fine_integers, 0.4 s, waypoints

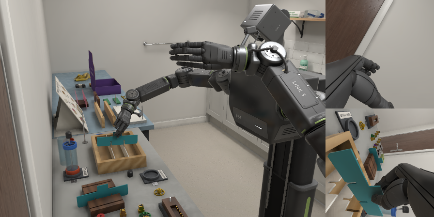R 525 -421 995, 63 3 -78, 11 98 13, 1, tips 13 31 104, 20 43 106, 5 45 105, -8 34 53, -18 33 48. L 464 144 1434, 52 -84 -15, -83 -46 -30, 81, tips 13 10 103, 18 -89 104, 3 -89 105, -11 -90 102, -24 -88 86. Base. Camera 794 810 1535, -35 -88 -32, -93 38 0
52511,-42068,99477,1947,24580,1167,103,1254,3084,10424,2032,4349,10600,480,4545,10480,-816,3415,5322,-1776,3293,4782,46353,14439,143417,16491,-12927,16865,8060,1264,1029,10332,1775,-8899,10427,330,-8947,10526,-1057,-9013,10209,-2365,-8787,8575,0,0,0

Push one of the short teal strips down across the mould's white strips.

52677,-42083,98161,1719,25126,1315,0,1281,3277,10369,1954,4157,10514,474,4525,10520,-827,3441,5392,-1757,3289,4772,46378,14424,143409,16480,-12925,16878,8060,1264,1029,10332,1775,-8898,10428,330,-8947,10526,-1057,-9014,10208,-2365,-8786,8575,0,-20,0
